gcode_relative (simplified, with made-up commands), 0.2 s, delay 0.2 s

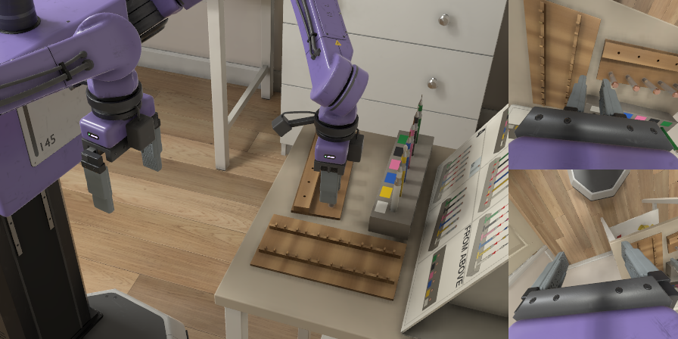R 332 -99 237, 0 0 -100, 0 100 0, 94. L 505 199 79, 0 0 -100, -30 95 0, 26. Base. Camera 874 -639 856, -41 66 -63, 85 52 -1

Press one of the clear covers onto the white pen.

T2 G91 G1 X-6.6 Y18.8 Z-1.5
